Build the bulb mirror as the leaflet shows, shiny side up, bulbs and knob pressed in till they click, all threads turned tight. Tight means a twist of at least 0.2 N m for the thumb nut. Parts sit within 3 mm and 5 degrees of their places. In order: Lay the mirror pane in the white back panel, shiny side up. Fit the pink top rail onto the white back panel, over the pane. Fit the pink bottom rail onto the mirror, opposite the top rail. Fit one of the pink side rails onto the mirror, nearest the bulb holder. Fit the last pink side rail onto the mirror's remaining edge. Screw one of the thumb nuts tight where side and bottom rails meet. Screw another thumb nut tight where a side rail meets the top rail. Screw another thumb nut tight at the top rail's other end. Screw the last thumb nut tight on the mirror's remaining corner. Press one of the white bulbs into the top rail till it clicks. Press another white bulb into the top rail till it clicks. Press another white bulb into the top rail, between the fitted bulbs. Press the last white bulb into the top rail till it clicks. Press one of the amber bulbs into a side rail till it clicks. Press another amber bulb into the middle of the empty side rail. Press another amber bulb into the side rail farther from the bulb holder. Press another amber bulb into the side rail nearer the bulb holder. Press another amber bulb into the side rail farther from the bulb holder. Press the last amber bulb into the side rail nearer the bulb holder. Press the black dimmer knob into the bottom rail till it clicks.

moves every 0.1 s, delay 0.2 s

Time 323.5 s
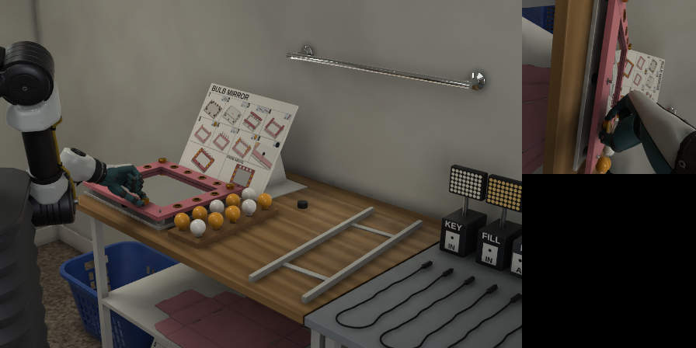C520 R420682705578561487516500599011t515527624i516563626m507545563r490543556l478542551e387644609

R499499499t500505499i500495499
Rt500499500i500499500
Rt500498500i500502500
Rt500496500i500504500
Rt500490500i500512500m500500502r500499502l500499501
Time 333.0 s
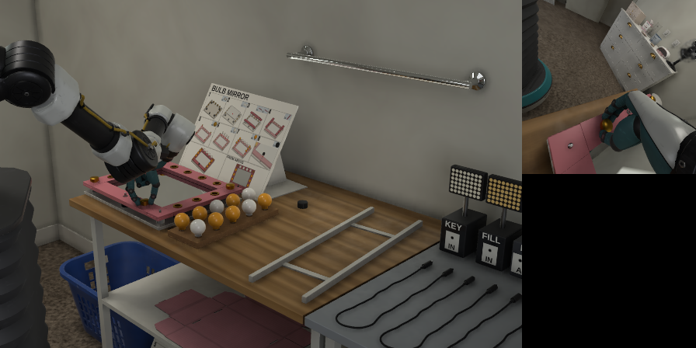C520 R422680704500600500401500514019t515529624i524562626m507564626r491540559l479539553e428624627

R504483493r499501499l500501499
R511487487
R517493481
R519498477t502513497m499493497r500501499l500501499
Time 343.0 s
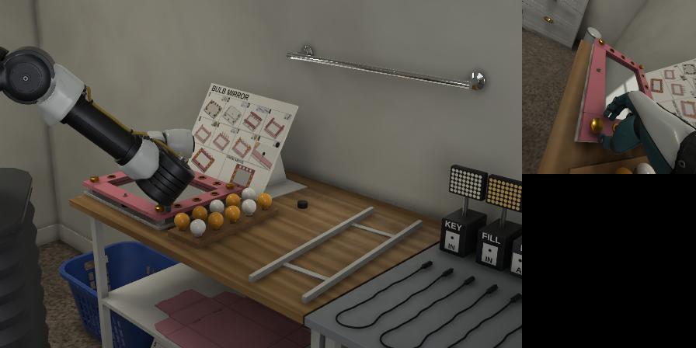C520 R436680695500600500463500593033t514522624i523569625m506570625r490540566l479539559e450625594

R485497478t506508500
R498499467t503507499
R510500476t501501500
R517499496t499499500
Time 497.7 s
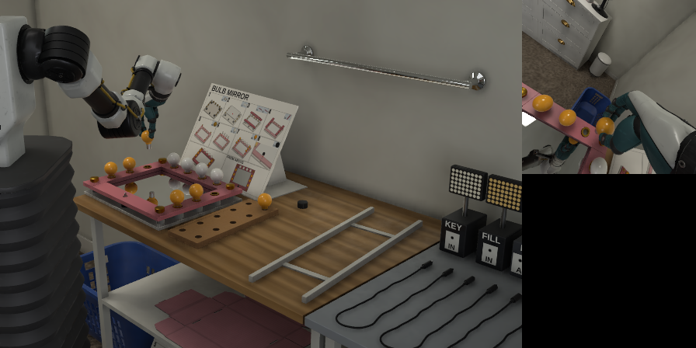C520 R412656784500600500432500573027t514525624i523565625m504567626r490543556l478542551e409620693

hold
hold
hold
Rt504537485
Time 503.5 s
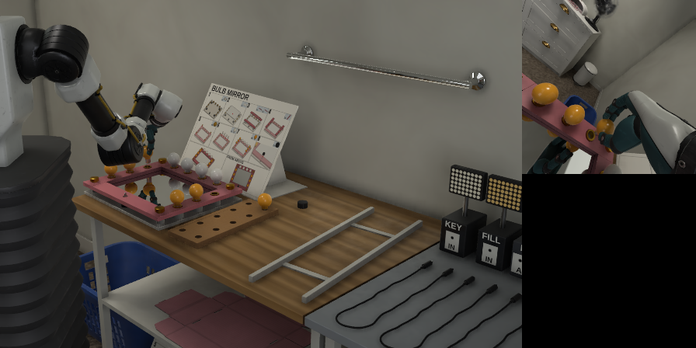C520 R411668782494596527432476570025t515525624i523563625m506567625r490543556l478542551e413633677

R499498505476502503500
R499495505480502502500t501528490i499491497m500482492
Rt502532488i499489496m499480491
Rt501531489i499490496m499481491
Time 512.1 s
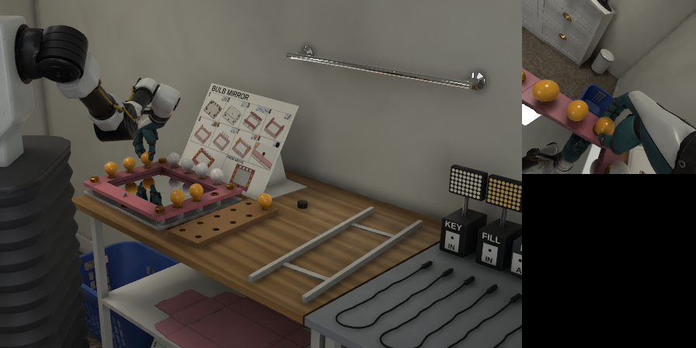C520 R411674783500600500432500573028t515524624i524566625m506568625r491540560l479540555e408622691

R499506499
R499510499t503531489i498485495m500484493r499501498l500501498
R499513498t504535486i497483494m500482492r499501499
R499513498t504539484i497482494m500481492
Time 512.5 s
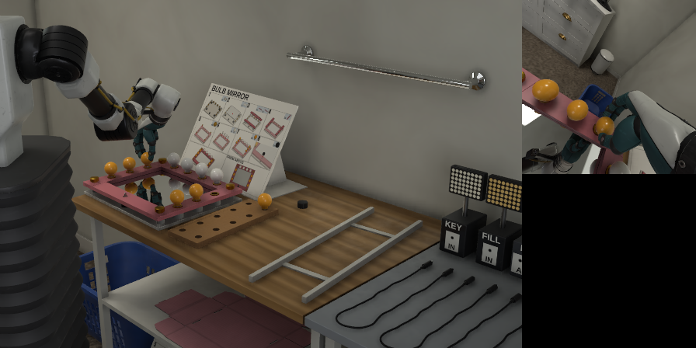C520 R411675783500600500432500573028t515524624i524566625m506568625r491541558l479541552e408622692

R499510498r500502499
R499503498
R499496498
R499495499
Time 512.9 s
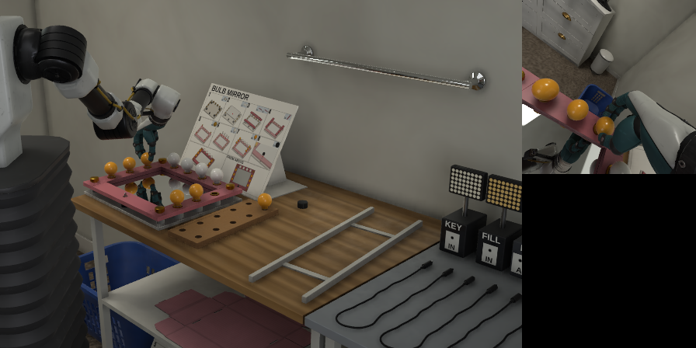C520 R411675783500600501432500573028t515524624i524566625m506567625r490542557l478542551e408621692

hold
hold
Rt502520494i498490497m499489496
Rt500499500i500499500m500499500
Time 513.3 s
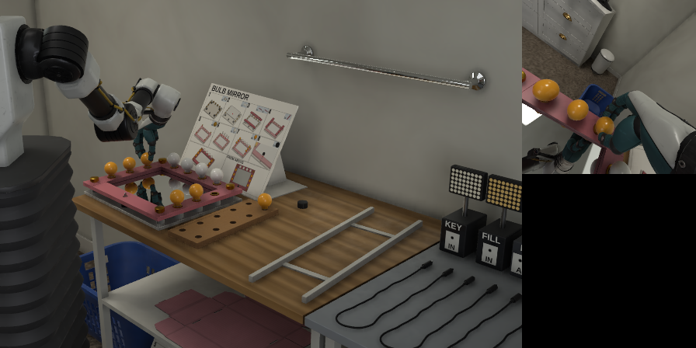C520 R411675783500600500432500573027t515525624i524566625m506568626r490543556l478542551e408622691

Rt500498500i500502500m500502500
Rt500496500i500504500m501504500
Rt500491500i500511500m500511500r500499502l500499501
Rt500490500r500500504l500500503
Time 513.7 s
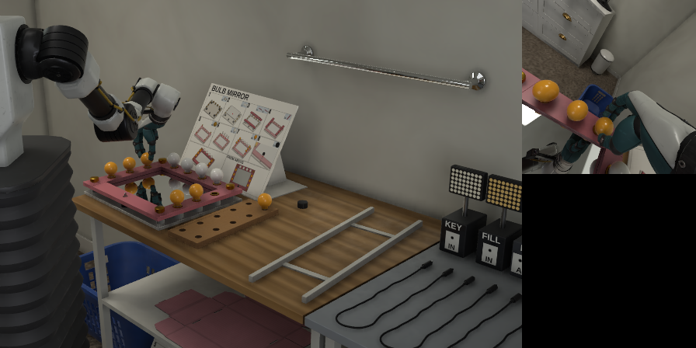C520 R411674783500600500432500573032t515522624i524568625m506570626r490543556l478542551e408622691

Rt500494500r500499504l500499503
Rm500502499r500498506l501498506
Rt500501500r500498505
Rr500499504
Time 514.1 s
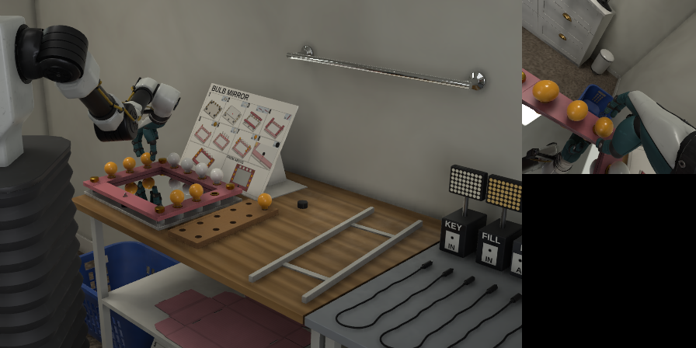C520 R411674783500600500432500573050t515514624i524578625m506579626r490542560l478541554e408622691

Rr500500502l500500502
Rr500500502
Rl500500501
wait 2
R500492498
R502485496
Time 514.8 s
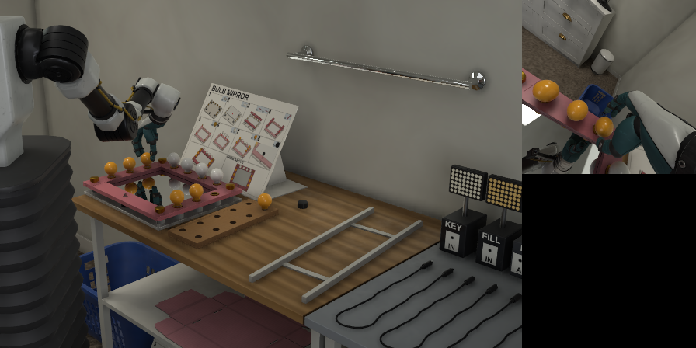C520 R411674783500600500432500573049t515515624i524578625m506579625r490540566l479539559e408622691

R514478487
R527476476
R541483465
R549492458
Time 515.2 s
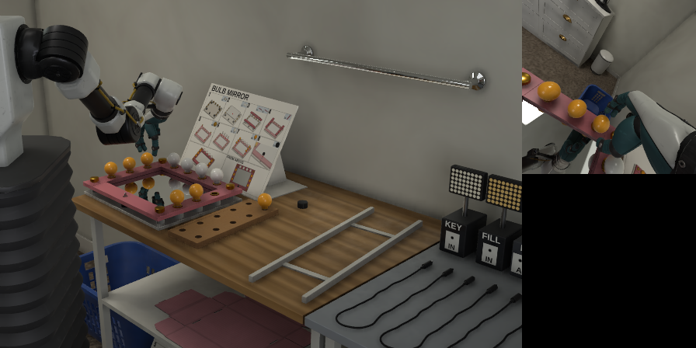C520 R415668780500600500432500573049t515515624i524578625m506579625r490540566l479539559e410623689

R553499455
R554499454
R553499454
R553498454
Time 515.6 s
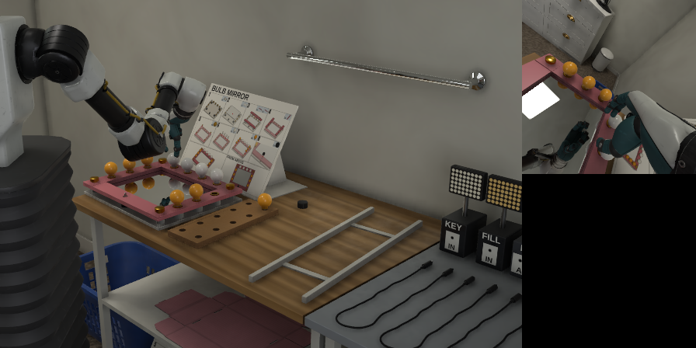C520 R438666762501600500432500573049t515515624i524578625m506579625r490540566l479539559e432629672

R553498455
R554498455
R553499455
R553499455500500501500
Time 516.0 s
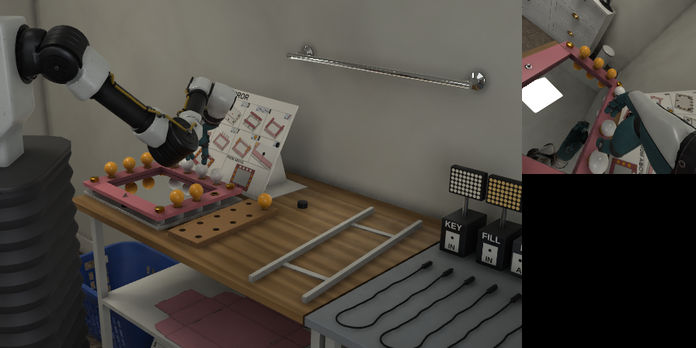C520 R460666744500600500432500573049t515515624i524578625m506579625r490540566l479539559e453622653

R553498455
R553498455
R553498455
R551499456
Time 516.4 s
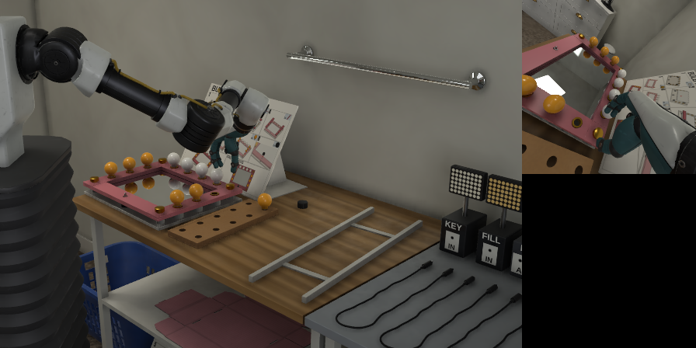C520 R479666729500600500432499573049t515515624i524578625m506579625r490540566l479539559e465610642

R544501462
R534504470
R520507481
R509507490
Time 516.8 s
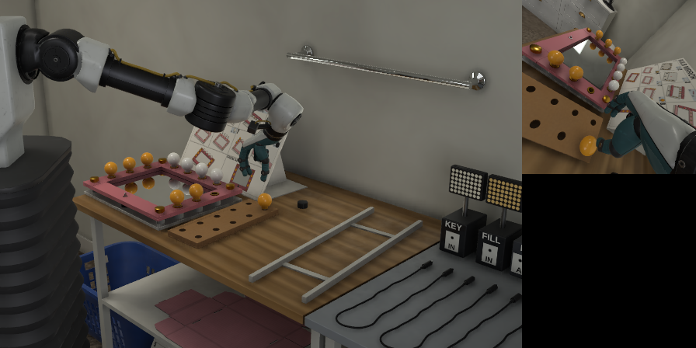C520 R499666713500600501432499573049t515515624i524578625m506579625r490540566l479539559e472597635

hold
R498500499
hold
hold
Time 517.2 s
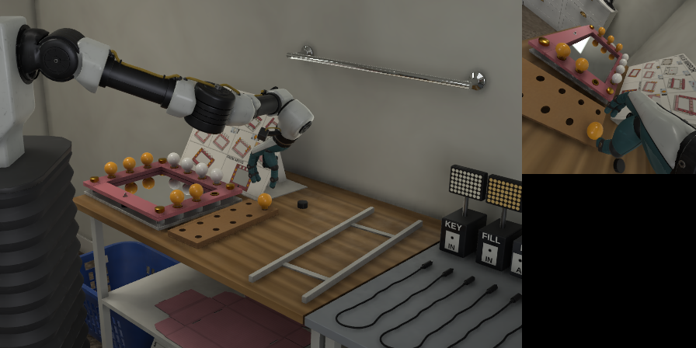C520 R504669709499600500432499573049t515515624i524578625m506579625r490540566l479539559e472598637

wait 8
R499514500
R499529500500499499500
R497532501
R498521501
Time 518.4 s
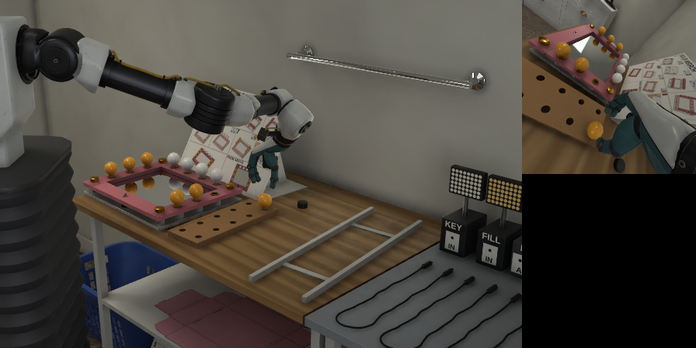C520 R504673709500600500432500573049t515515624i524578625m506579625r490540566l479539559e469603640

R498510500
hold
hold
hold
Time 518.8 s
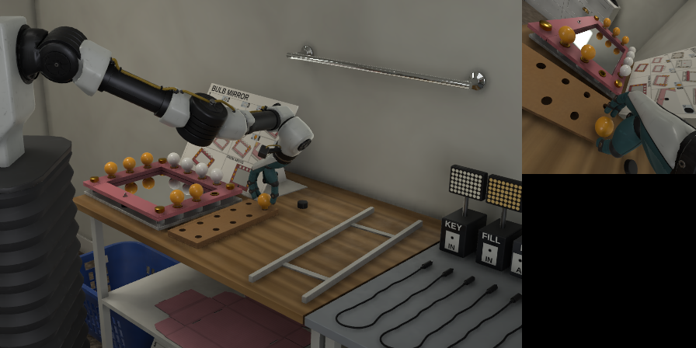C520 R504681710500600500431500573049t515515624i524578625m506579625r490540566l479539559e466607644

hold
Rt500505500i500495500m500495500
hold
Rt500505500i500495500
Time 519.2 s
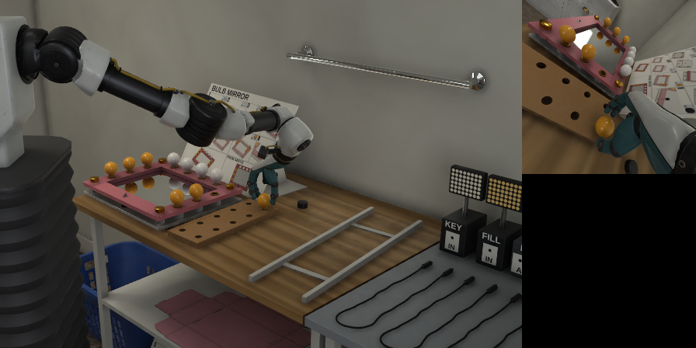C520 R504681710500600500431500573049t515515624i524578625m506579625r490540566l479539559e466607644

Rt500504500i500495500m500496500
Rt500504500i500495500m500496500
Ri500495500m500496500
Rt500504500i500495500m500496500
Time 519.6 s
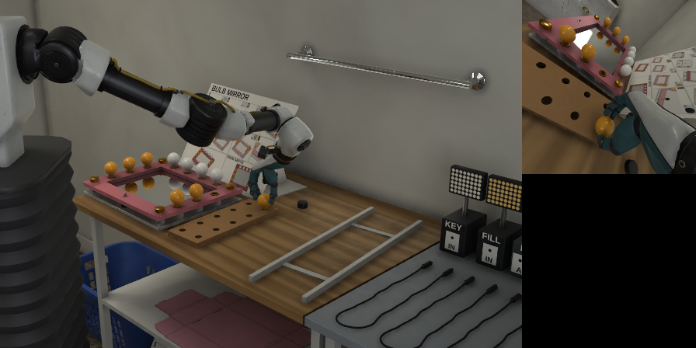C520 R504681710500600500431500573037t515520624i524572625m506573625r490540566l479539559e466607644

Rt500499500i499500500m500496500
Rm500496500
Rt500508499i499495499m500498499
Rt502524494i499488497m500492497r500500498l500500498
Rt502527493i499487497m500491497r500500497l501500497
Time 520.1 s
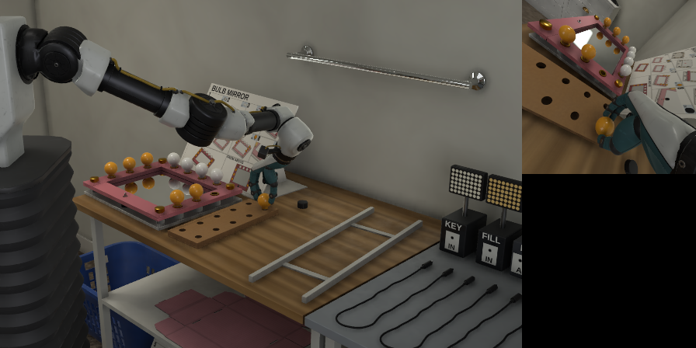C520 R504681710500600500431500573034t515520624i523569625m506568625r490540566l479539559e466607644

Rt503528492i498486496m499489496
Rt503528491i498485495m499488495r500500497l501501497
Rt503529491i498483495m499486495r500500497
Rl500500498
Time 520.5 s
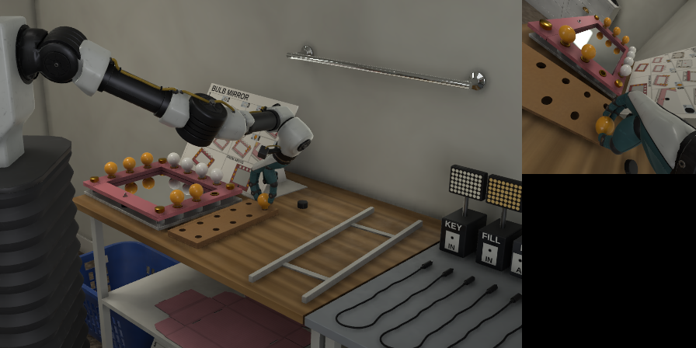C520 R504681710500600500431500573029t515524624i524568625m506568625r490540563l479539557e466607644

Rt503529490r500500497l500500498
hold
R498497499r500501497l500501498
R498495499
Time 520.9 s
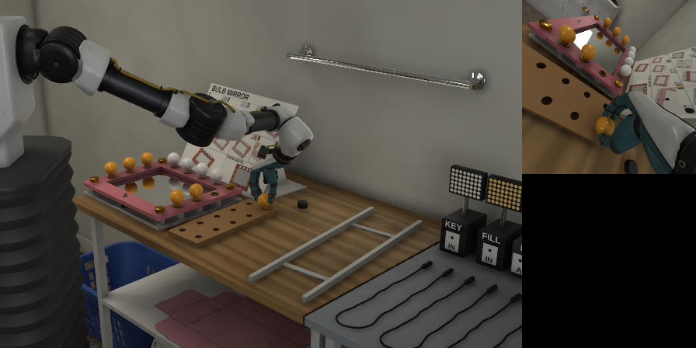C520 R504681710500600500431500573028t515524624i525567625m505567625r490540560l479540554e466607644

R498491499t504531489i497483495m500486494l500501498
R498486499r499501498
R498477499l500501499
R497466499
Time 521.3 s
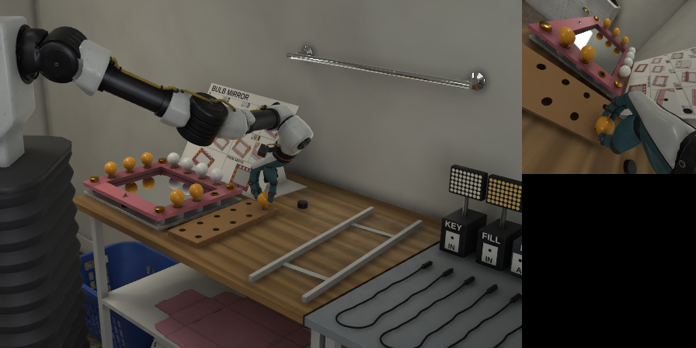C520 R504680710500600500431500573028t515524624i525567625m505568625r490541557l479541552e467607643

R485464504m500485494r500502499
R465472513
R445485520t504533488i496482494
R435493524t505534487m500484493
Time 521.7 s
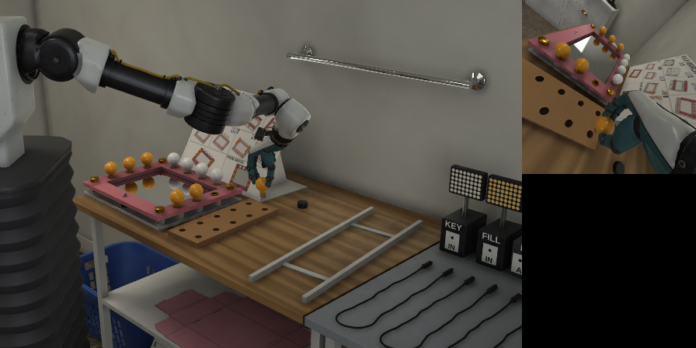C520 R501668711501600500431500573028t515524624i525567626m506568625r490543556l478542551e472598636

R437498524t505537485i496480493m500482492
R445502521t506539483i497478492m500481491
R460504516t505539483
R477507509
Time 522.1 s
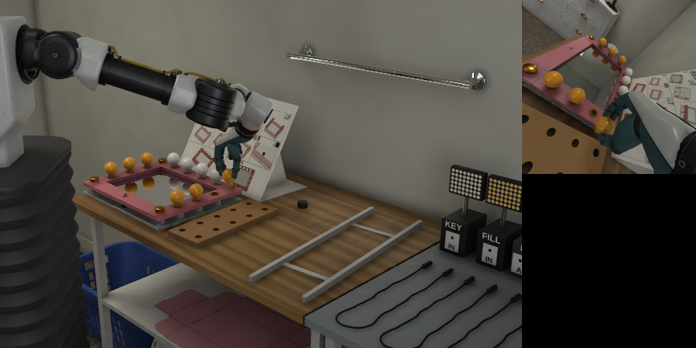C520 R476666720501600500431501573028t515524624i524567625m506568625r490543556l478542551e473594631

R490506503
R496503501
R498500500500500500500
hold
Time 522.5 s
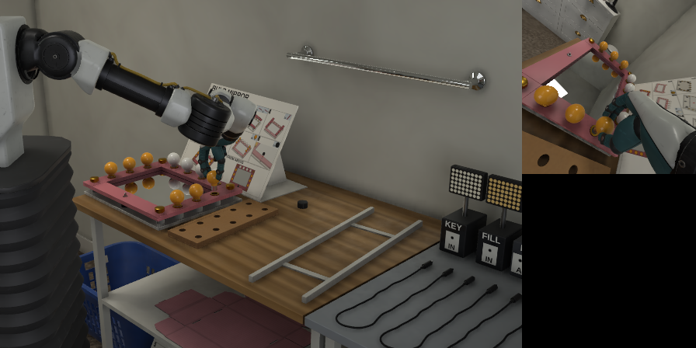C520 R468669723500600500431500573028t515525624i525567625m507568625r490543556l478542551e469604631

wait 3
R500498499
R501499500
hold
hold
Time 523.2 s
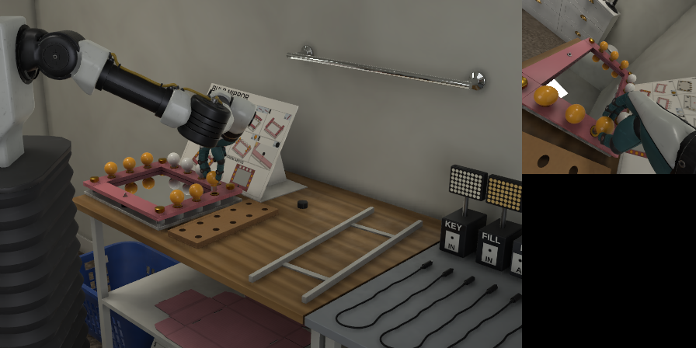C520 R468669723500600500431500573028t515525624i525567625m507568625r490543556l478542551e469604631

hold
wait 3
R499503500t506539483
R499508500
R498507500
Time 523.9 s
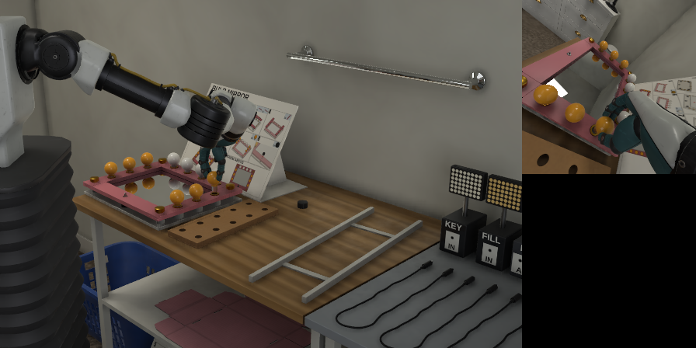C520 R468670723500600500431500573028t515525624i525567625m507568625r490543556l478542551e469605632

hold
hold
hold
R499503499
R499508499
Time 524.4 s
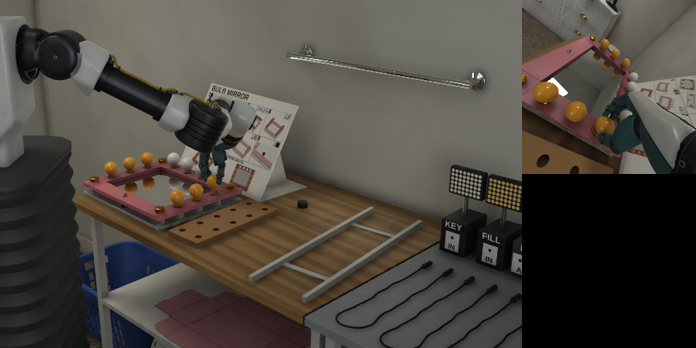C520 R468672724500600500431500573028t516525624i525567625m507568625r490543556l478542551e467608632

R499510500
R499509500
R499510499
R499513499
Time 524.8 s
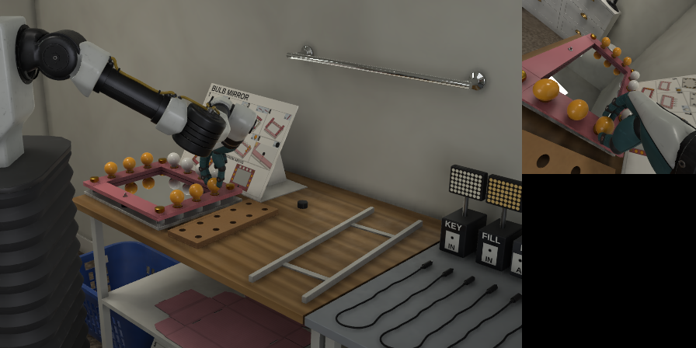C520 R468675724500600500431500573028t516524624i525567625m507568625r490543556l478542551e466610633

Rt504540483i497480493m498482492
R499511499
R499503499
R499496499
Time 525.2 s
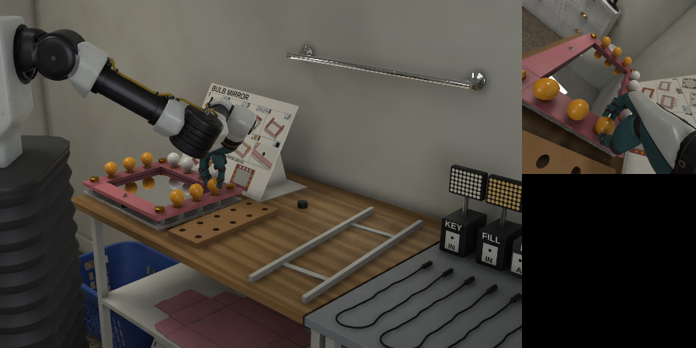C520 R468675724501600501431500573028t515524624i525566625m506567624r490543556l478542551e465611633

R499495500
hold
hold
Rt503530489i497485495m501486494
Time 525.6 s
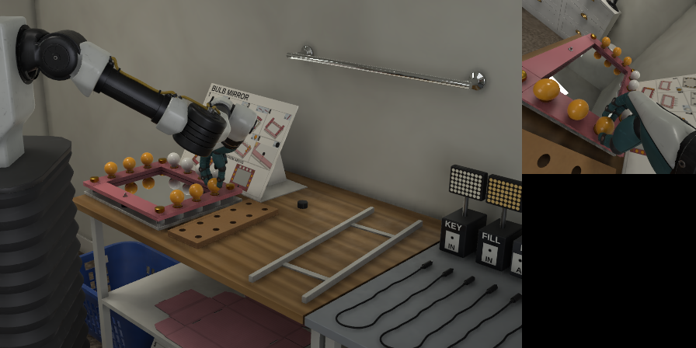C520 R468675723500600500431500573027t515524624i525566625m505567625r490543556l478542551e466610632

Rt501511498i499495499m500495499
R498496500t500499500i500501500m500501500
Rt500497500i500503500m499503500
Rt500496500i500505500m500506500
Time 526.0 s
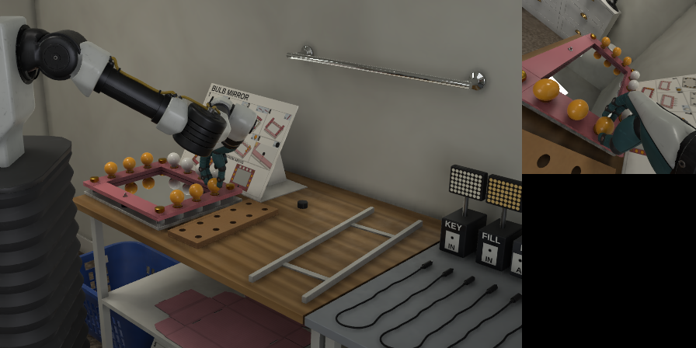C520 R468674724500600500432500573029t515523624i525566625m505567625r490543556l478542551e466609632

Rt500489499i499512500m501513500r500498504l500498504
Rt500491500m501509500l500499503
Rt500495500i499507500m501505500r500498507l501498506
Ri499502500r500500504
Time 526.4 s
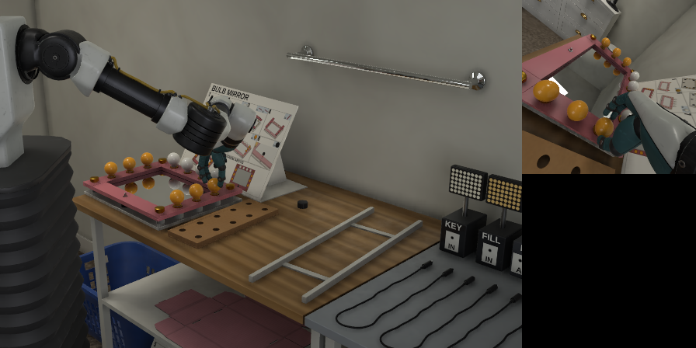C520 R468674723500600500431500573048t515514624i525577625m505578625r490542559l478540554e466609632

Rt500502500m501500500r500500504l500500503
Rr500500502l500500502
Rr500500502l500500502
Rr500500502
hold
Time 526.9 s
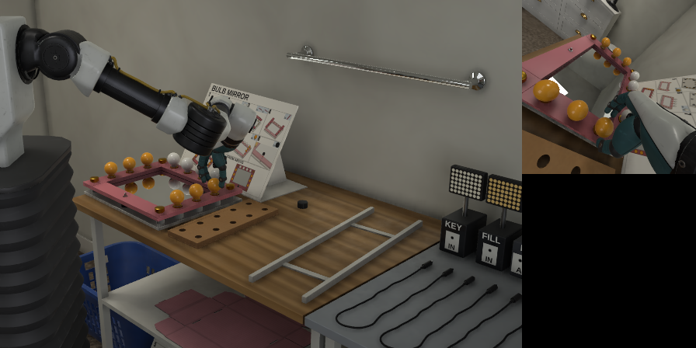C520 R468674723500600500431500573049t515514624i524579625m506579625r490541564l478539558e466609632

Rr500499501
hold
R500495500t500504500i500498500m500498500
R500489500t501517498i499492499m500492499r500500498l501500499
R509482500500505500500t500506500i500497500m500497500r499500500l501500500
R524476500500512500500t501519497i499490499m500490498r500500498l500500498
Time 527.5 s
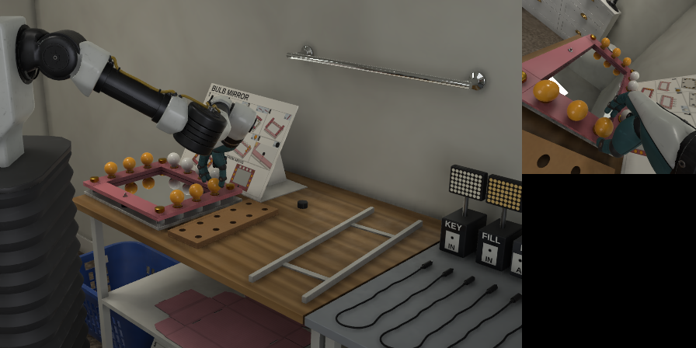C520 R468673724500600500431500573047t515516624i524578625m506578625r490540566l478539559e467609632

R543478499500520500500t499494501i501501501m500501501r500500501l500500501
R557487497500527500500
R564496491500531500500
R566499483500533500500i500502500
